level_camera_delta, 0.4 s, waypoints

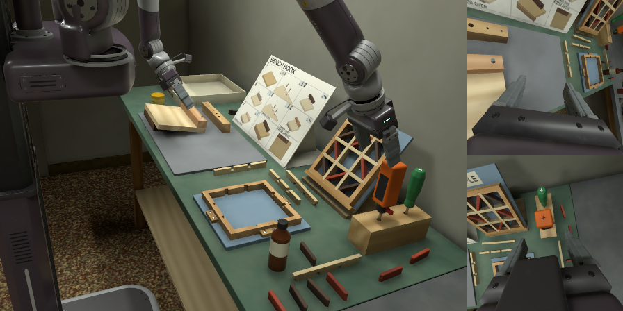R 337 374 795, 43 88 19, 42 -1 -91, 78. L -122 488 1323, 61 72 -33, 5 -45 -89, 75. Base. Camera 637, 3 45 89, 100 -6 0

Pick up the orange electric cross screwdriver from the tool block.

R510499500501500497500 L500500500500500500500 B500500500
